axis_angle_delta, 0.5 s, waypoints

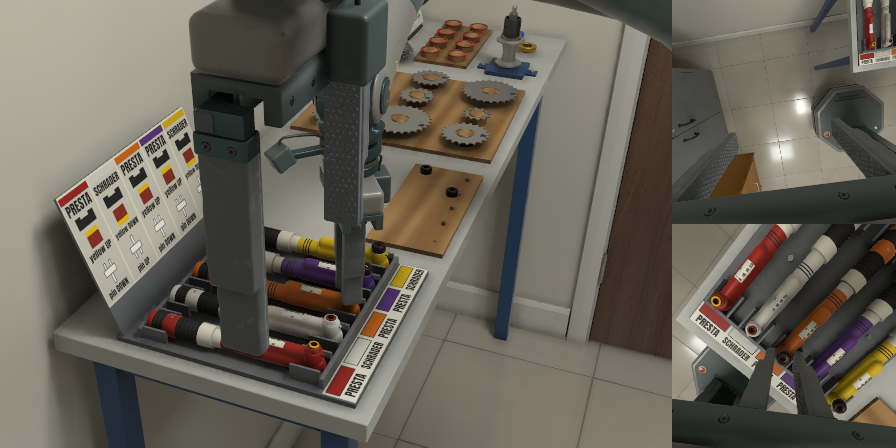R 495 69 908, -1 0 -100, 57 -82 0, 25. L 360 500 1252, 0 0 -100, 0 -100 0, 128. Base. Camera 179 886 1542, 32 -79 -53, -92 -38 1

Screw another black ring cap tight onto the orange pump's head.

right position: 0.1 0.0 0.0; rotation: -0.07 -0.06 1.00 0.6; gripper: 1.5
left rotation: 0.64 -0.76 0.03 0.1
base: 0.0 0.0 0.0
